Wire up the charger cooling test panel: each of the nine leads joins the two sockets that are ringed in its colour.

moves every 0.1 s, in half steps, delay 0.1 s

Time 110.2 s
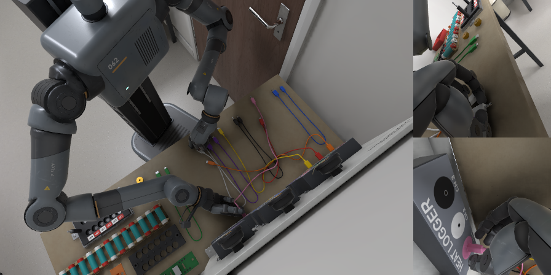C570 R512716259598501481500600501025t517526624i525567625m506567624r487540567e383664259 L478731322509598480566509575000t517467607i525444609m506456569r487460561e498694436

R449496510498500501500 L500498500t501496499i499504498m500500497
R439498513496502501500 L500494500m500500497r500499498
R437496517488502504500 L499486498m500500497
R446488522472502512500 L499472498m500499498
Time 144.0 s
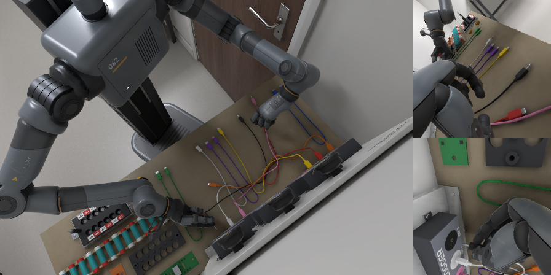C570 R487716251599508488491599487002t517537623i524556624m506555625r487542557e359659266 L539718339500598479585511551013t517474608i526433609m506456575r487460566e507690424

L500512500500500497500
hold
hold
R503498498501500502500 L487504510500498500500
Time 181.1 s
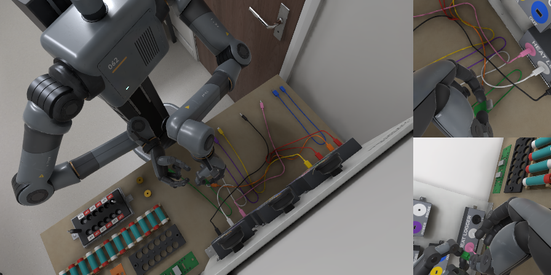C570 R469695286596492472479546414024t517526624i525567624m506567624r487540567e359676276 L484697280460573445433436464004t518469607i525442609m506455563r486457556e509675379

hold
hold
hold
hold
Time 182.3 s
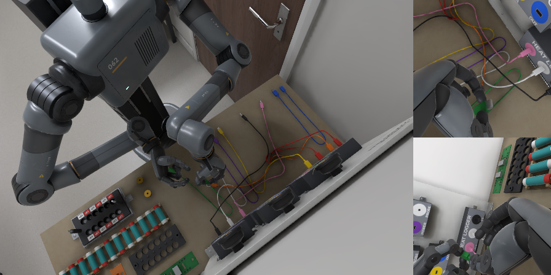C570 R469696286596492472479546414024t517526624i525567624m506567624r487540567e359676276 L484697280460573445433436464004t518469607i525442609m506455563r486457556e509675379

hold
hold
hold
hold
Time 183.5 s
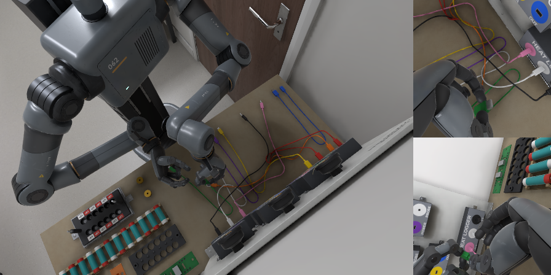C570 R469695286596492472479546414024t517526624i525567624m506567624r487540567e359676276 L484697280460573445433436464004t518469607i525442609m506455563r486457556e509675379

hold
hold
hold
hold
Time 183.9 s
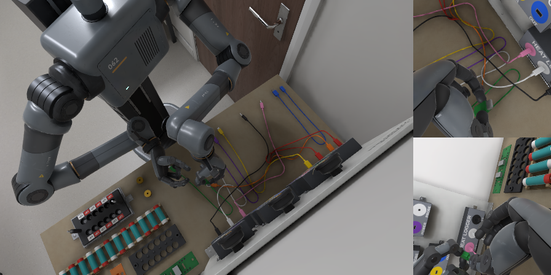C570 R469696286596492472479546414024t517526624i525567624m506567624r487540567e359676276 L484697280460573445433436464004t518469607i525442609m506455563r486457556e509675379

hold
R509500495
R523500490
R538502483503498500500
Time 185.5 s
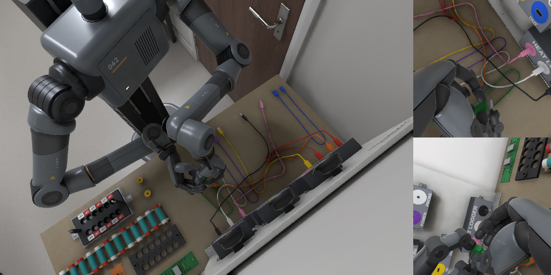C570 R483697281596493473480547414021t517528623i525566624m506566624r487540567e369681274 L484697280460573445433436464004t517469607i525442609m506455563r486457556e509675379

Rt500503500i500496500m500495500
Rt500503500i500496500m500495500 Lt501496499i500504498
Rt500503500i500495500m500495500
Rt500503500i500495500m500495500
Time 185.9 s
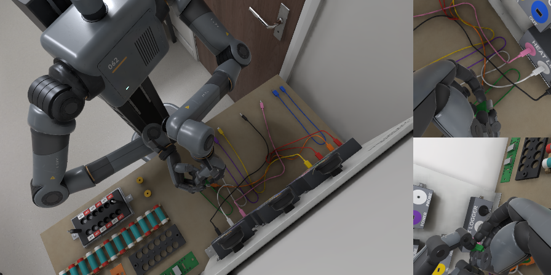C570 R483697281596493473480547414012t517532623i525561625m506560624r487540567e369681274 L484697280460573445433436464004t517469607i525442609m506455563r486457556e509675379

Rt500503500i500495500m500495500
Rt500499500i500495500m500495500
Ri500500499m500497500
Rt502515495i499493497m500494497r500500499
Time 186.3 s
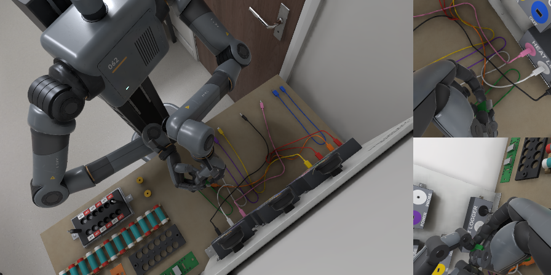C570 R483697281596493473479547414007t517532624i524557625m506555625r487540567e369681274 L484697280460573445433436464004t517469607i525442609m506455563r486457556e509675379

Rt504530488i499486494m500489493r500500497
Rt505539480i498480491m500484489
Rm500483489r500500497
Rt505536481i498479490r500500497
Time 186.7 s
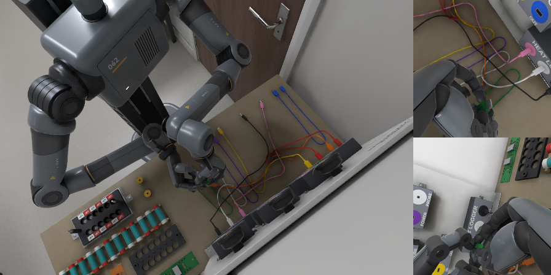C570 R483697281596493473479547414002t517536622i524556624m506554624r487540564e369681274 L484697280460573445433436464005t517469607i525442609m506455563r486457556e509675379

Rm500482489r500500497
Rr500500497
hold
Rr500501497
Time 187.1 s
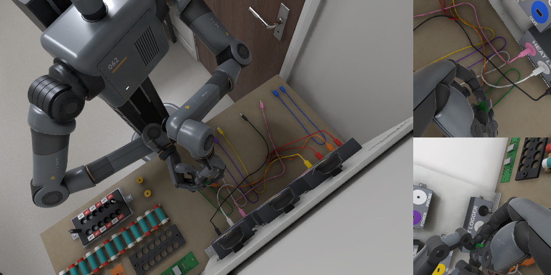C570 R483697281596493473479547414002t517536622i524556624m506554624r487540560e369681274 L484697280460573445433436464005t517469607i525442609m506455563r486457556e509675379

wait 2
Rr500501498 Lt501498499i500502499
Lt500499500i500501500
Lt500501500i500499500
Lt500502500i500498500
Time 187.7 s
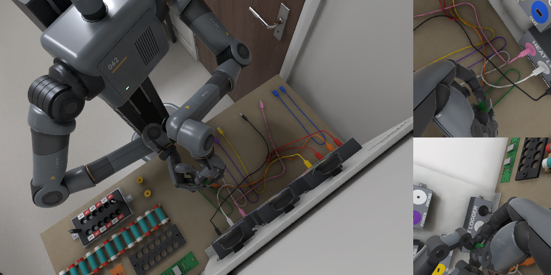C570 R483697281596493473479547414002t517537622i524556624m506554624r487542557e369681274 L484697280460573445433436464005t517470607i525442609m506455563r486457556e509675379

Lt500503500i500497500
Lt500503500i500497500
Lt500506500i501492500m500501504r500501504
Lt500503500m500502507r500502506
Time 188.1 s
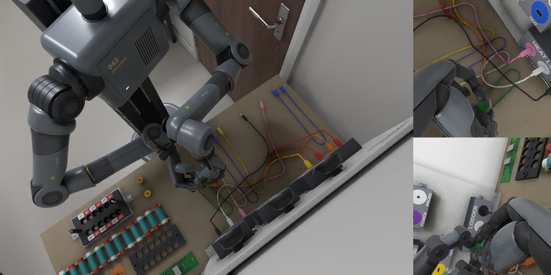C570 R483697281596493473480547414002t516537622i524556624m506554624r487542556e369681274 L484697280460573445433436464010t517473607i525438609m506455563r486457557e509675379

Lm500502507r500502507
Lm500500506r500501505
Lm500499505r500500504
L501498502e508490501
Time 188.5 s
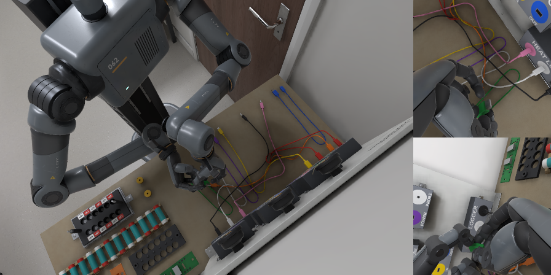C570 R483697281596493473480547414002t516536622i524556624m506554624r487542556e369681274 L484697280460573445433436464015t517476607i526432609m506457572r487460564e509675379

L506488508r500500502e521480507
L515476519m500500501e526478513
L516472523e521486514
L513474520
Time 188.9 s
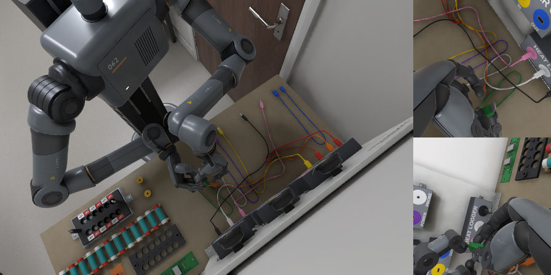C570 R483697281596493473480547414002t516537622i524556624m506554624r487542556e369681274 L486693282460573444432436464015t517476607i526432609m506456575r487460567e513672380

L507484512
L504494505
hold
hold
hold
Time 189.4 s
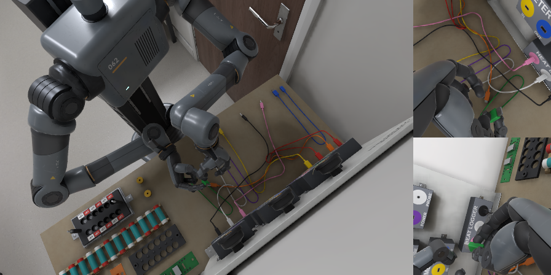C570 R483697281596493473480547414002t516537622i524556624m506554624r487542556e369682274 L488691284460573445433436464015t517476607i526432609m506456575r487460567e515671382

Re489512519
Re477524536
R498500501e475526545
Re479520537
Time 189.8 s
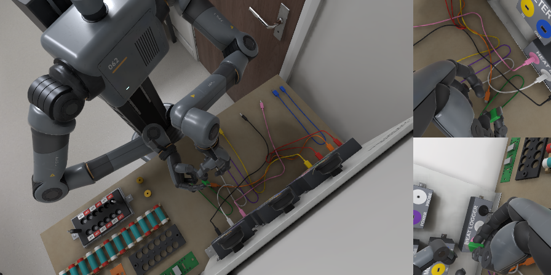C570 R483697281596493473479547414002t516537622i524556624m506554624r487542556e366684278 L488691284460573445433436464015t517476607i526432609m506456575r487460567e515671382

hold
hold
hold
L516496508504506499500i500501499
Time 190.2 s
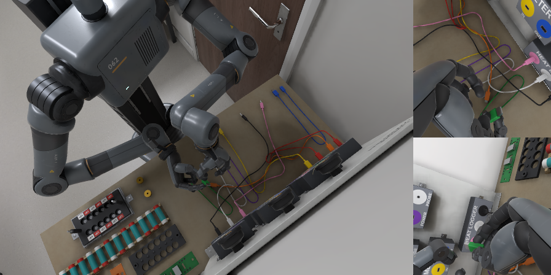C570 R483697281596493473479547414002t516537622i524556624m506554624r487542556e364687283 L487691284460573445433436464015t517476607i526432609m506456575r487460567e515671382

R502500503502500499500 L539492520508514497500t501497499i500504498m500500499r500500499
R511502514506500498500 L569488535513526494500t500498500i500501500m500500501r500501500
R526502530513498497500 L593484549518538494500t501497499i500503499m500500499r500500499e555438543
R553504557528498496500 L612482557522544493500t500500501i500499501m500500501r500500501e572392555
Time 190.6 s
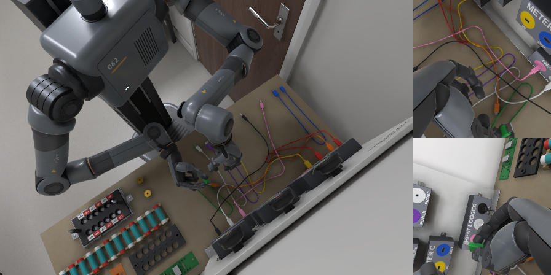C570 R484697283596493473480550416002t516537622i524556624m506554624r487542556e365688284 L498689290455578457426440470012t517474607i526434608m506456575r487460566e518669386

R575506581541496493500 L620478561524546491500e561386554
R583508592547496491500 L617478561524546491500e536420545
R585506591547496491500 L611480560524546491500e520448532
R592504575542494492500 L607482558524546491500e513462526
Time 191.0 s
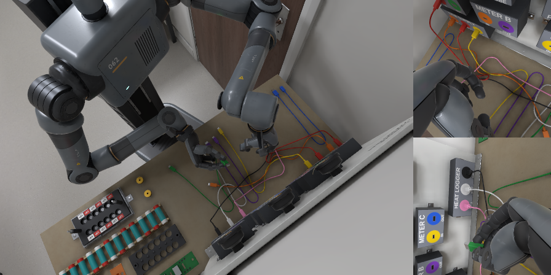C570 R500699300596495474486574434002t516537622i524556624m506554624r487542556e379700294 L523685304451586487415450488013t517474608i526434609m506456575r487460567e530648397

R598500553538494493500 L609482557524546491500e509464521
R605494529532496492500 L609482557523546490500e508464517
R610492513528496493500e600496510 L606484556523544490500e507466515
R611492504528496496500e607476474 L600486556523542490500
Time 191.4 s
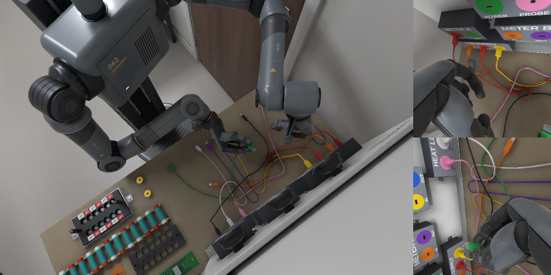C570 R522698311597496476493589456002t516537622i524556624m506554624r487542556e400706305 L547682317458589518411456510013t517474608i526433609m506456575r487460567e533640402

R614490502528496496500e611458453 L594484551521540491500
R612490500525498496500e607446451 L567488536515530493500
R612490500525498496500e602436455 L540494522509520495500
R612490500526496495500e598424456 L519498511
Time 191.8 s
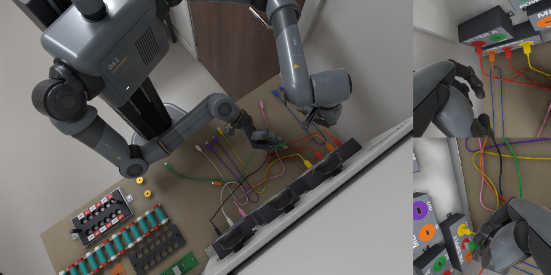C570 R547696313597497477497596474002t516537622i524556624m506554624r487542556e424698298 L565679328470587539413458527013t517474608i526433609m506456575r487460567e533634404

R609488496525496496500e593418462 L505498503502502499500
R591490486520498497500e573430476
R568494479514498499500e550444483
R538496477507500499500e526464487
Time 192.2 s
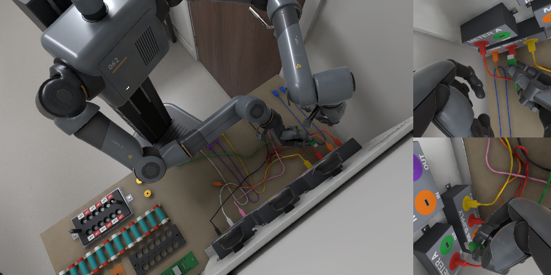C570 R569694313598498479500599490002t516537622i524556624m506554624r487542556e443682292 L566679329472587541413459528013t517474608i526433609m506456575r487460567e533634404

R517496479
R504500486
hold
hold
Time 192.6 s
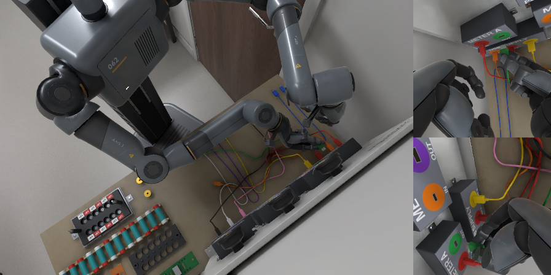C570 R573694310598498479500600492002t516537622i524556624m506554624r487542556e447678291 L566679328472587541413459528013t517474608i526433609m506456575r487460567e533634404

hold
hold
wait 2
Le501476504
Le500452503
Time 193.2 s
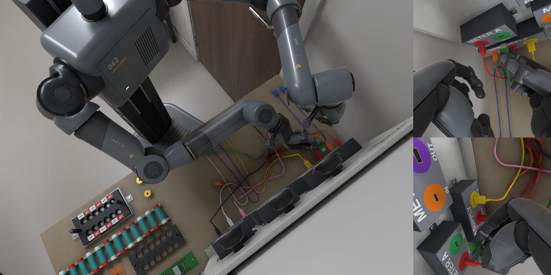C570 R573694310598498479500600492002t516537622i524556624m506554624r487542556e447678290 L566679328472587541413459528013t517474608i526433609m506456575r487460567e533634404

Le498446501
Le496448501
Le493448498
Le490448497
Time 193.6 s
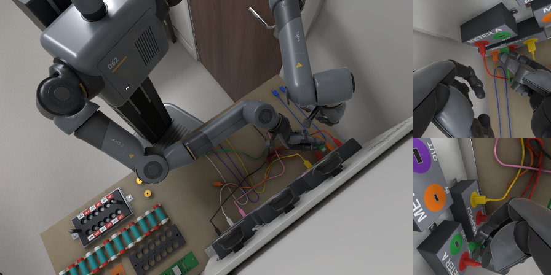C570 R573694310598498479500600492002t516537622i524556624m506554624r487542556e447677290 L566679328472587541413459528013t517474608i526433609m506456575r487460567e533623404

hold
hold
hold
hold
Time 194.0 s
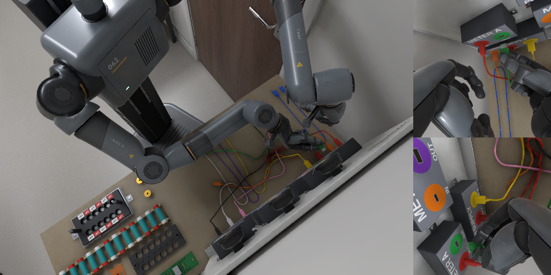C570 R573694310598498479500600492002t516537622i524556624m506554624r487542556e447678290 L566679328472587541413459528013t517474608i526433609m506456575r487460567e532617403

R502500496502498499500
R505500493
R508498488503496498500
R510498487
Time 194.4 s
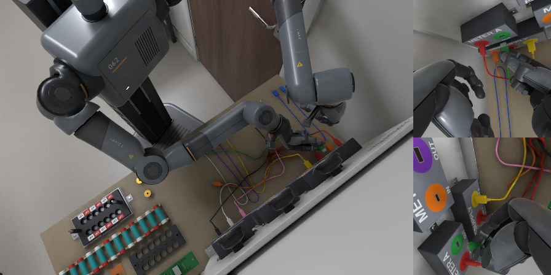C570 R573694309598497480501600492002t516537622i524556624m506554624r487542556e446678290 L566679328472587541413459528013t517474608i526433609m506456575r487460567e532617403

R509500485500498497500
R508498488
R507498487500500500500
R507496487
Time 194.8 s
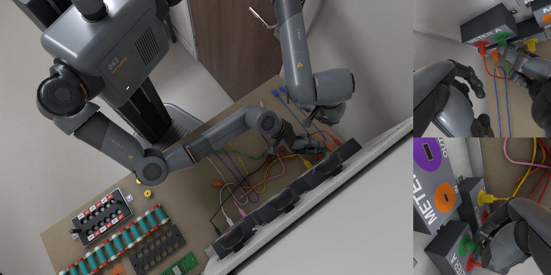C570 R575693306598496482503600493002t516537622i524556624m506555624r487542556e447677289 L566679328472587541413459528013t517474608i526433609m506456575r487460567e532617403

R508496484
hold
R509498488
hold
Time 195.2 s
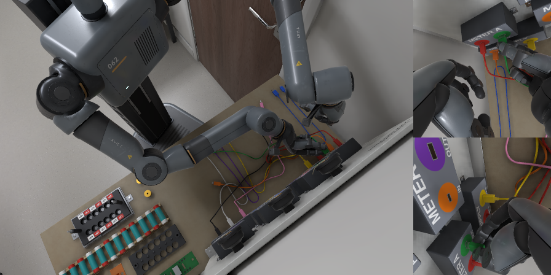C570 R576693306598496482502600494002t516537622i524556624m506555624r487542556e447676289 L566678329472587541413459528013t517474608i526433609m506456575r487460567e532617404

hold
R514494479t508543474i498475488m500477486r500501500
R519492470t509545472i498474487m500476485
R522492467t509545471i498473486
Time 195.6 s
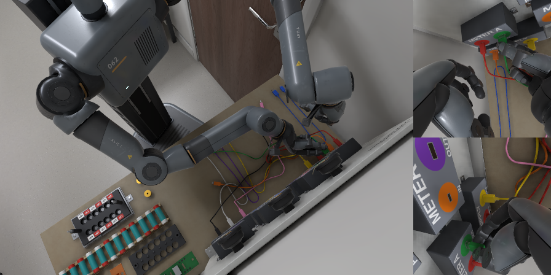C570 R576693305598497482502600494002t516537622i524556624m506555624r487542556e447676289 L566678329472587541413459528013t517474608i526433609m506456575r487460567e532617403

R522492467
R512494483t509545471m500475484
R505496493
R501500502
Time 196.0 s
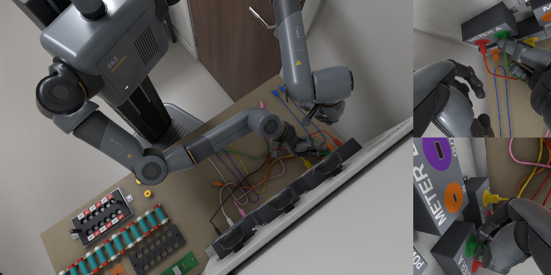C570 R577693304598497482502600494002t515538622i524557625m506555624r486543556e447675288 L566678329472587541413459528013t517474608i526433609m506456575r487460567e532617404

R498502507
hold
hold
R498500504 L500498503
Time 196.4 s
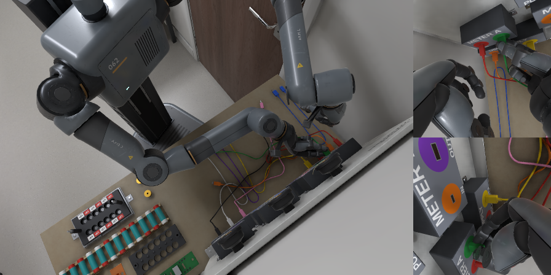C570 R576694304598496481502600494002t515537622i524556624m506555625r486543556e447676289 L566679328472587541413459528013t517474608i526433609m506456575r487460567e532617403

hold
Rt509545472m500475484
Rt507535482i498481492m500483490r500499502
Rt503510496i500498498m500499497r500499505
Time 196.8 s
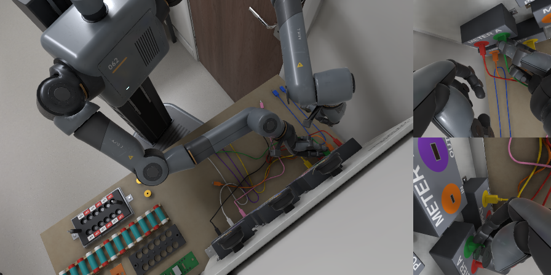C570 R576694304598496481503600494002t515537622i524556625m506555625r486543556e447676289 L566679328472587541413459528013t517474608i526433609m506456575r487460567e532617403

R498500504t501492501i501510500m500510500r500497507
Rt501489501i501511500m500512500r500498507
R493502501t500488501i501511500m500512500r500499505 L499500498
R486500498500502500500t500493501i500504500m500505500r500500503 L499500498
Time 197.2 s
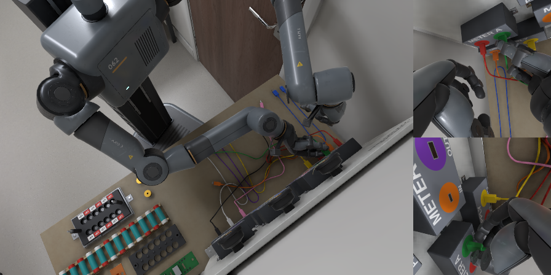C570 R576694305598496482503600494019t517529623i525566625m506565624r487540564e447676289 L566679329472587541413459528013t517474608i526433609m506456575r487460567e532617404

R468502502t500498500m500501500
R448502508t500501500m500498500 L497500500500502500500
R432500508497500500500i500499500 L483506491496508498500
R421502504493500501500 L463516479493514495500
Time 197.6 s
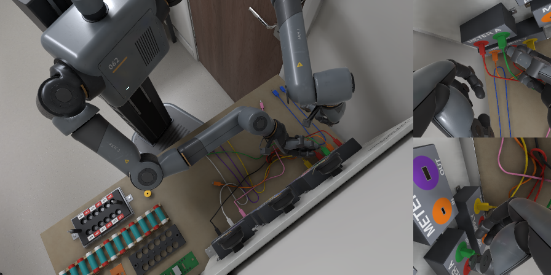C570 R568694306598496481502600493025t517526623i525568624m506568624r487540566e442679286 L566679328473587541414459529013t517474608i526433609m506456575r487460567e532617404

R408504486484498502500e430522463 L436530461489526493500e501502504
R397504467474498503500 L413542449484536490500e501504502
R392504450465500504500 L403546442483540488500
R390504444461500505500 L400546441483542488500
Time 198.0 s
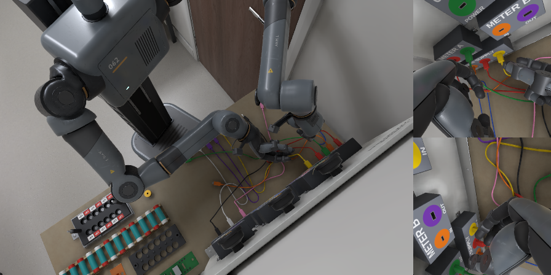C570 R547695302598496482501598479024t517526623i525567624m506567624r487540566e427683278 L551686319487592537420468551013t517474608i526433609m506456575r487460567e532617405

R387504441460498504500 L399550440481542489500
R385504438457498504500 L396552440481544489500
R383506439457498504500 L396550440481544489500e498528468
R382506438458498505500 L396550440480544488500e495532461
